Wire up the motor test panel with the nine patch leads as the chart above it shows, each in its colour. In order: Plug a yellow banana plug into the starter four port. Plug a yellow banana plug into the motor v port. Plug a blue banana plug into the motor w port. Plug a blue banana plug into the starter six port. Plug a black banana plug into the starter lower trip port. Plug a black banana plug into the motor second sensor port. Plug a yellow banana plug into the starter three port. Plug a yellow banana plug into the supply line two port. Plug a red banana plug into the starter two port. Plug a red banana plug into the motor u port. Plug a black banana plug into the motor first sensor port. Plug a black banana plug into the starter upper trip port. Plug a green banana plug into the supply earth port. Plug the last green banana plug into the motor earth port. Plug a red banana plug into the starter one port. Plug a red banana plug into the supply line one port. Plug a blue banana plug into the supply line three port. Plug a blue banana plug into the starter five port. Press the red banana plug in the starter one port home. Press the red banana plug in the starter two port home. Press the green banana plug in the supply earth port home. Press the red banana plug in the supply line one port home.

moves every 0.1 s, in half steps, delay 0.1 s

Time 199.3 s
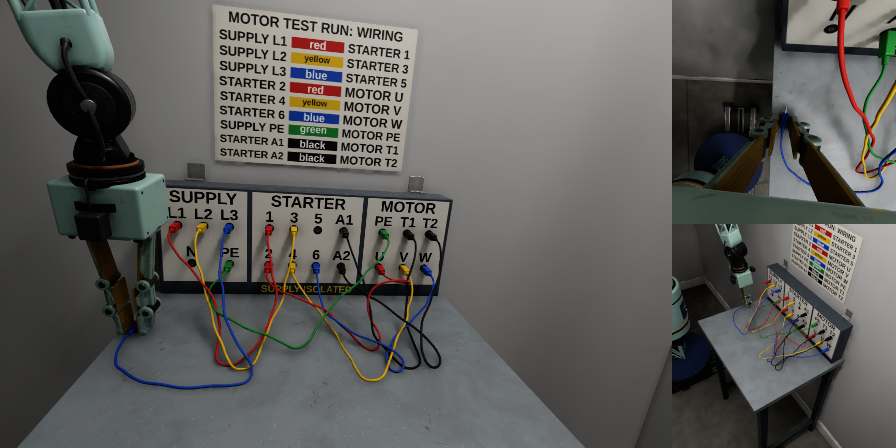C514 R419577375499599514600500503022e393383330

R500502500500502500478
hold
R501502502500500500500
hold
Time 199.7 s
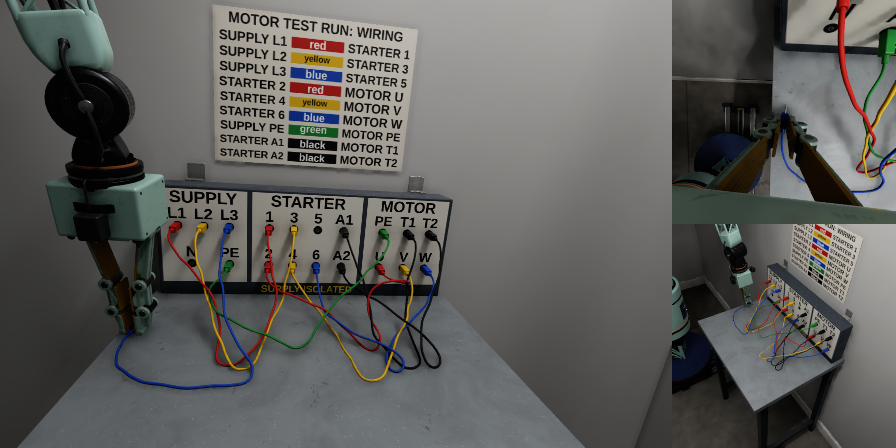C514 R419577375500599514600500502012e393383330

hold
hold
hold
R500480500
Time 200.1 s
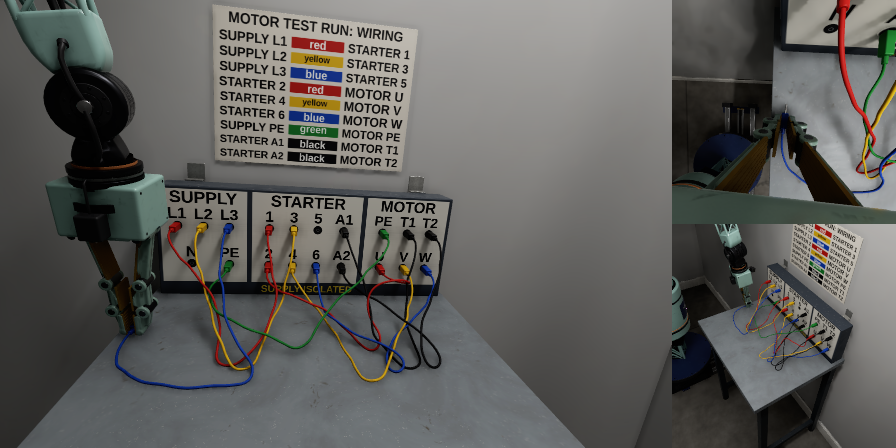C514 R419577376500599514600500502012e393383330

R500456500
R499424498
R502408499
R507394501
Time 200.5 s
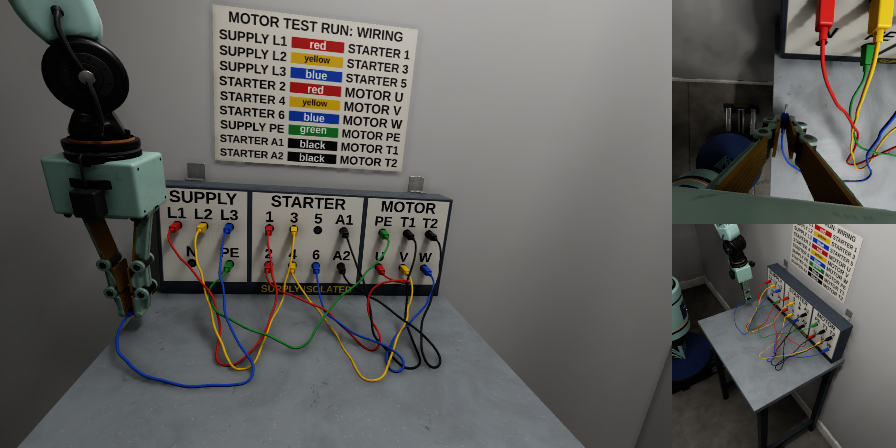C514 R419564375500599515600500502012e385376319

R521392509498498501500
R541400516498496501500
R562414525498496501500
R582438532498496501500
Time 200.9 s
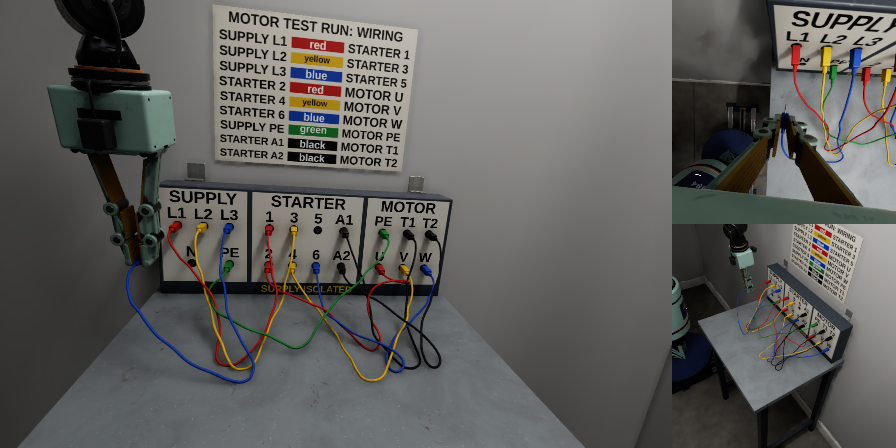C514 R427543378500599514600500504012e377370307

R597458536500496500500
R605476540502494499500
R607486541
R608492543501496497500
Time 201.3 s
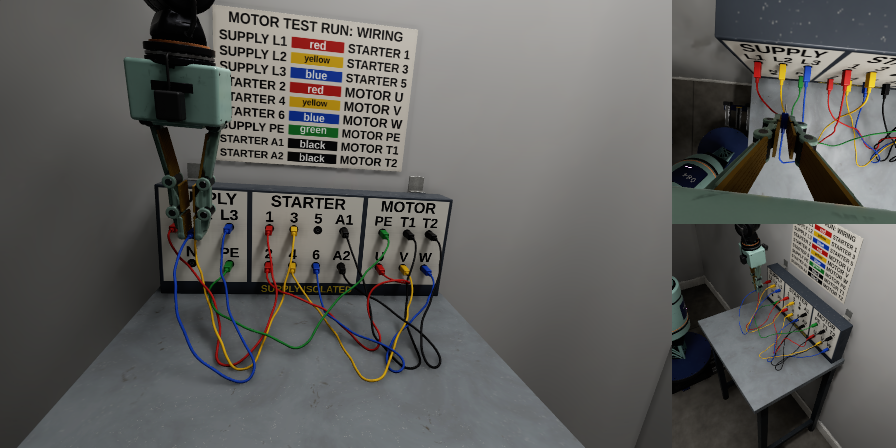C514 R447536385497599513600502508012e387374311

R608492543500496496500
R608492543502496495500
R607492541502496495500
R609494540
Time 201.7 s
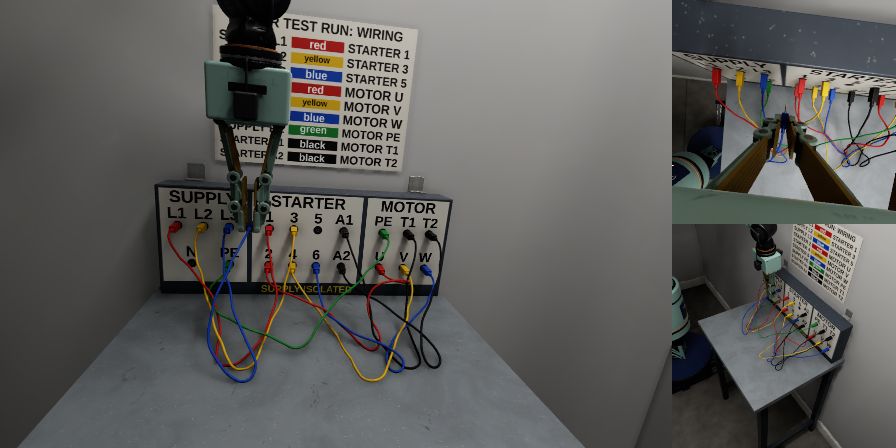C514 R469534394497599513599501511012e400381318

R607496541503498497500
R600502539
R590510535
R564524526
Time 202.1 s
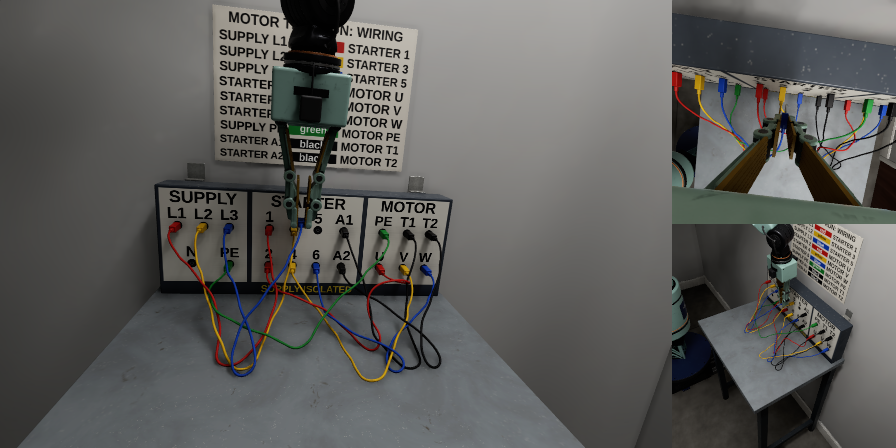C514 R489534401497599513599502512012e414390325

R537534517
R513536516
R500528517
R498518516
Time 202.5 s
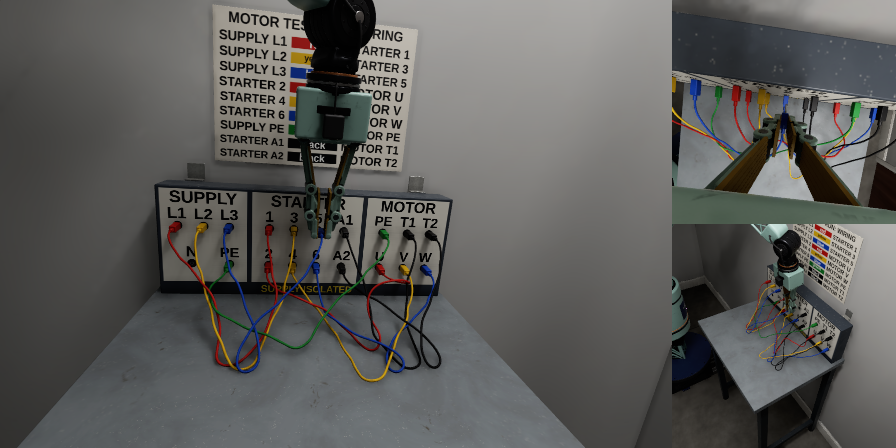C514 R494540405498599514599500512012e418395329

R498508512
R499502507
hold
hold
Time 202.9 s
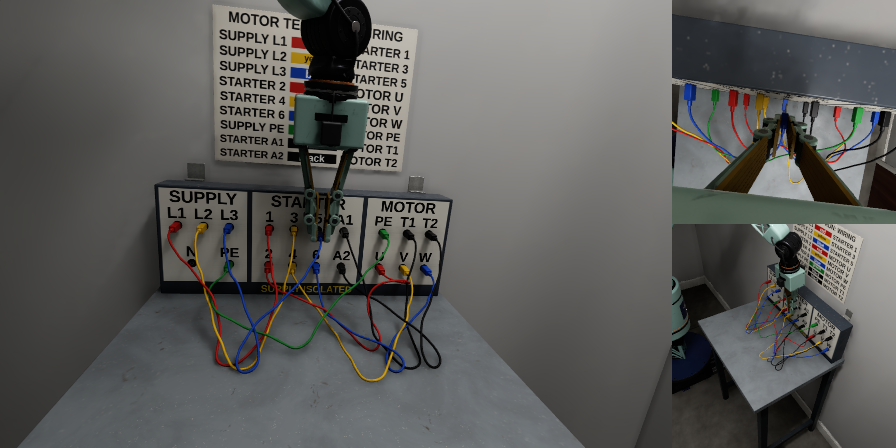C514 R494541406499599514599500512012e418395330

hold
R499500507
R495500515
R495500519
R497500519
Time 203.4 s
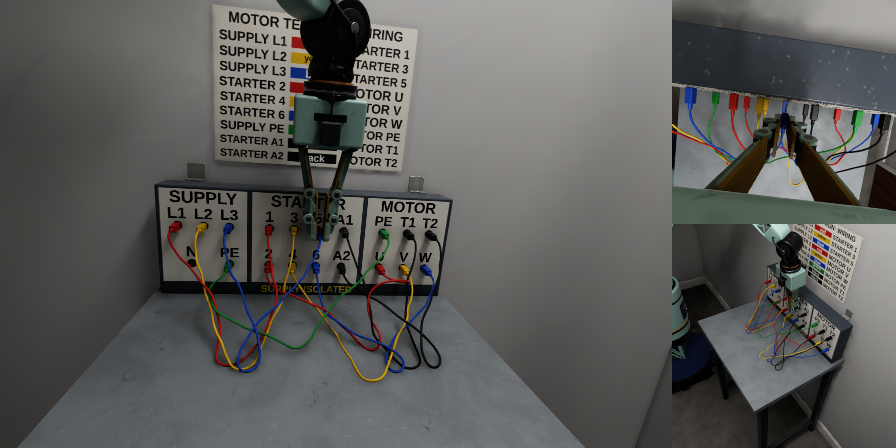C514 R493541409498599514599500512012e418396331

R499500518
R499502518
R499500518
R497500520
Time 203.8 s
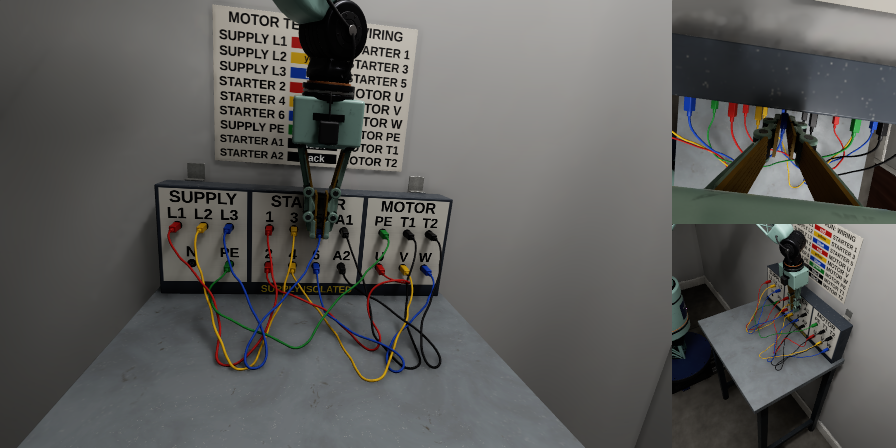C514 R493541412498599514599500512012e418397333

R497500519
R497500519
R499500507
R499500498
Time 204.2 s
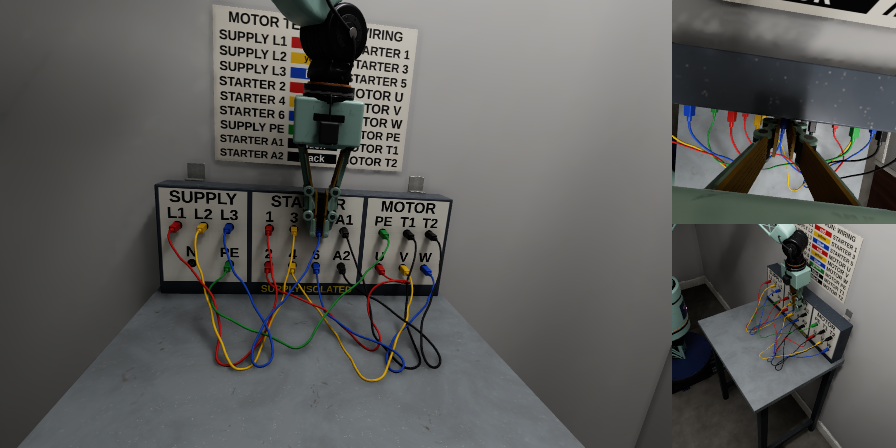C514 R493541414499599513599500512012e418398334

R500500496
hold
hold
R497500499500498500510
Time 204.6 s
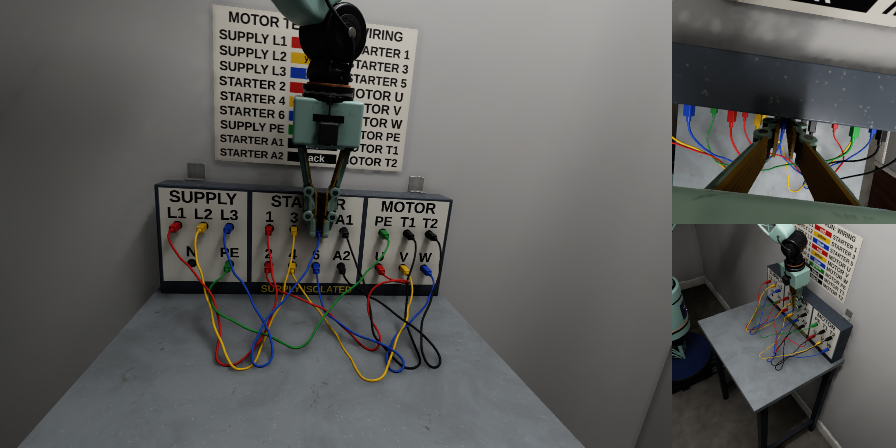C514 R493541413499599514599500512012e418397334

hold
hold
hold
R501490497
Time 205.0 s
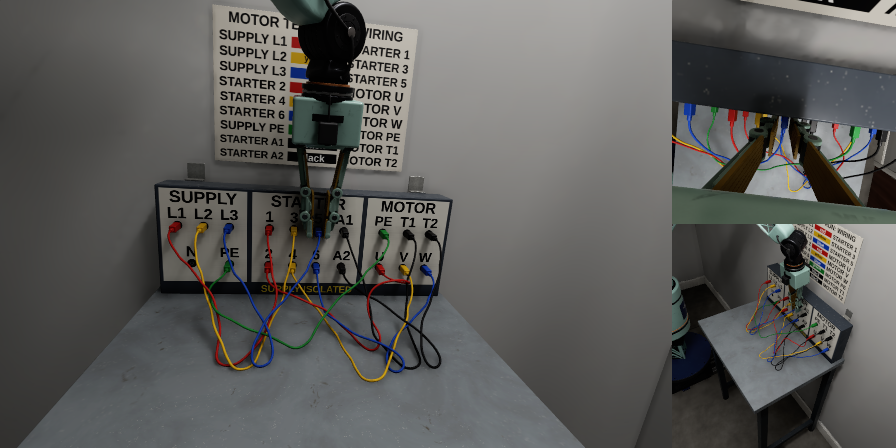C514 R493541413499599514599499512022e418397333

R502474495
R503450490
R502430484
R502416469498500501540
